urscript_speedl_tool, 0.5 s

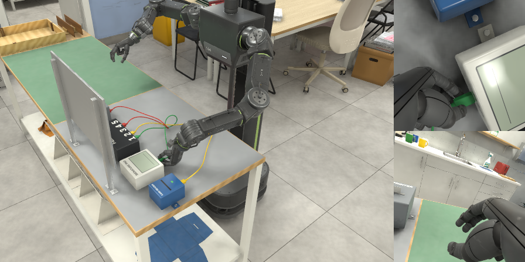R -366 729 1556, -13 90 -42, -95 -24 -21, 27, tips 13 33 104, 18 73 105, 3 73 106, -9 32 49, -18 32 45. L -138 867 1002, -82 35 45, -25 -93 27, 0, tips 12 -43 101, 19 -59 107, 2 -51 106, -8 -32 49, -18 -32 46. Base. Camera 912, 0 60 80, 100 -1 0

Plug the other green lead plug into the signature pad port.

speedl(in_tool([0.000, -0.001, -0.001, 0.00, 0.00, 0.00]), a=5) # right
rq_move(168) # right
set_thumb([0.000, 0.000, 0.000]) # right
set_index([0.000, 0.000, 0.000]) # right
set_middle([0.000, 0.000, 0.000]) # right
set_ring([0.000, 0.000, 0.000]) # right
set_little([0.000, 0.000, 0.000]) # right
speedl(in_tool([0.001, 0.008, -0.003, 0.00, 0.00, 0.00]), a=5) # left
rq_move(255) # left
set_thumb([0.009, 0.002, 0.001]) # left
set_index([0.000, 0.000, 0.000]) # left
set_middle([0.000, 0.000, 0.000]) # left
set_ring([0.000, 0.000, 0.000]) # left
set_little([0.000, 0.000, 0.000]) # left
set_base([0.000, 0.000, 0.000])
